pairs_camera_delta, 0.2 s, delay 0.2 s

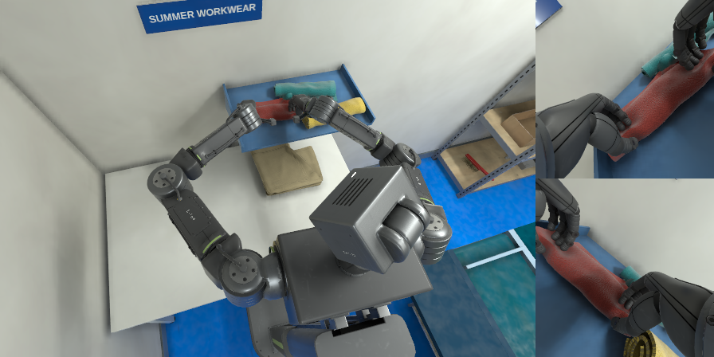R 94 -245 1039, -22 30 93, -30 -93 23, 22, tips 13 21 104, 17 55 105, 3 55 105, -10 56 102, -24 58 92. L -59 -223 1018, -2 27 96, 9 96 -26, 20, tips 13 -23 105, 18 -55 106, 3 -55 105, -11 -56 102, -23 -56 92. Base. Camera 1214, 6 -47 -88

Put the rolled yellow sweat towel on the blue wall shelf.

R: position x=-1 y=-4 z=+2 rotation rx=-0.2 ry=+0.0 rz=+0.0 grip=-22 thumb thumb_x=-1 thumb_y=+6 thumb_z=+0 index index_x=+0 index_y=-8 index_z=+0 middle middle_x=+0 middle_y=-7 middle_z=+0 ring ring_x=+0 ring_y=-8 ring_z=+0 little little_x=+1 little_y=-9 little_z=+0 | L: position x=-1 y=-4 z=+3 rotation rx=-0.1 ry=+0.0 rz=+0.0 grip=-20 thumb thumb_x=+0 thumb_y=-9 thumb_z=-1 index index_x=+0 index_y=+11 index_z=-1 middle middle_x=+0 middle_y=+9 middle_z=-1 ring ring_x=+0 ring_y=+9 ring_z=+0 little little_x=+0 little_y=+8 little_z=+0 | base forward=+0 left=+0 turn_left=+0.0
